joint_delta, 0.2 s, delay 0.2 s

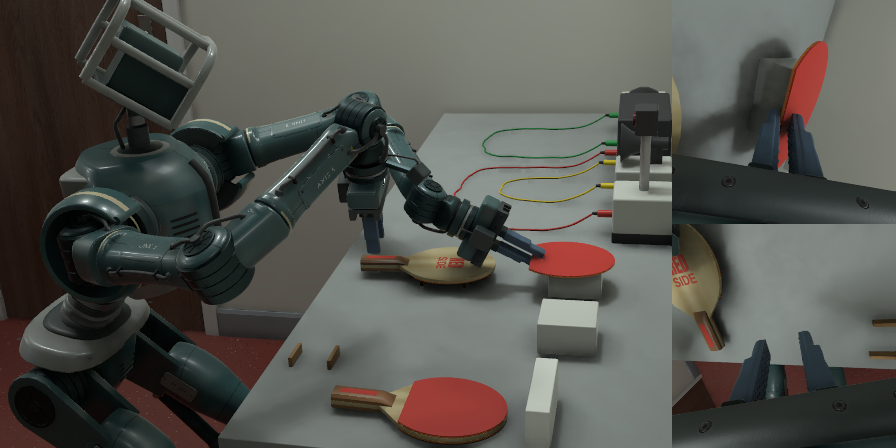R joints 98 30 -67 87 105 -104 58, 470 -91 154, -2 26 -97, 9 -96 -26, 30. L joints 105 22 -115 84 -143 54 3, 695 99 55, 89 2 -45, 45 1 89, 10. Torso joints 174. Base. Camera 871 -1484 723, -30 89 -35, 95 29 -7

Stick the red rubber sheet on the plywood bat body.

L542496502478578488443490
